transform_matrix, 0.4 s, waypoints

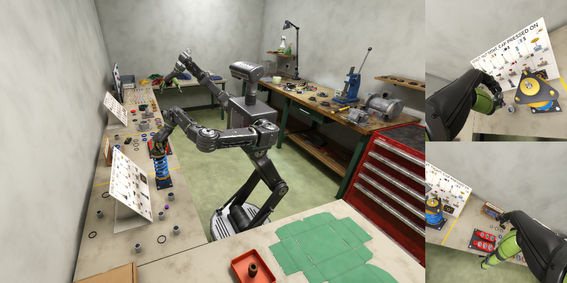R 400 -361 523, 0 0 -100, 98 -21 0, 96, tips 15 -13 123, 24 106 124, 6 106 125, -10 41 66, -22 39 60. L 537 -45 306, 0 1 -100, -96 -29 0, 16, tips 15 -31 124, 24 -61 125, 7 -62 125, -10 -43 56, -22 -42 51. Base. Camera 607 951 929, -30 -80 -51, -94 35 0
right matrix: 0.205 0.979 -0.002 0.400 0.979 -0.205 -0.002 -0.361 -0.002 -0.002 -1.000 0.523; gripper: 0.096; thumb: 0.015 -0.013 0.123; index: 0.024 0.106 0.124; middle: 0.006 0.106 0.125; ring: -0.010 0.041 0.066; little: -0.022 0.039 0.060
left matrix: 0.292 -0.957 -0.001 0.537 -0.956 -0.292 0.010 -0.045 -0.010 -0.002 -1.000 0.306; gripper: 0.016; thumb: 0.015 -0.031 0.124; index: 0.024 -0.061 0.125; middle: 0.007 -0.062 0.125; ring: -0.010 -0.043 0.056; little: -0.022 -0.042 0.051
base: 0.000 0.000 0.000

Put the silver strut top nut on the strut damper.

right matrix: 0.205 0.979 -0.004 0.400 0.979 -0.205 -0.002 -0.361 -0.002 -0.003 -1.000 0.524; little: -0.021 0.039 0.060
left matrix: 0.360 -0.933 0.003 0.547 -0.933 -0.360 0.004 -0.107 -0.003 -0.005 -1.000 0.340; gripper: 0.001; thumb: 0.016 -0.042 0.121; index: 0.023 -0.055 0.123; middle: 0.006 -0.057 0.123; ring: -0.011 -0.042 0.056
